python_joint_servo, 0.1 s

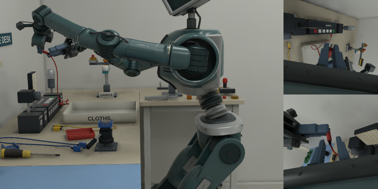R joints 62 41 -44 103 -121 41 51, 618 -108 331, 77 62 -18, 41 -68 -60, 27. L joints 98 -7 -47 25 -94 78 -156, 655 -84 347, 23 -71 -67, -20 -71 68, 11. Torso joints 349. Base. Camera 258 1646 466, -1 -98 -18, -100 2 -2
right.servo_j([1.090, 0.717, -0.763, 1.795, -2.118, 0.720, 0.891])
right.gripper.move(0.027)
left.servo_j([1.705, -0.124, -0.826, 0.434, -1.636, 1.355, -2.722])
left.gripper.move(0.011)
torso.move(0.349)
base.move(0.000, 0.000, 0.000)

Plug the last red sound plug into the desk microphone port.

right.servo_j([1.114, 0.671, -0.780, 1.727, -2.097, 0.701, 0.842])
left.gripper.move(0.000)
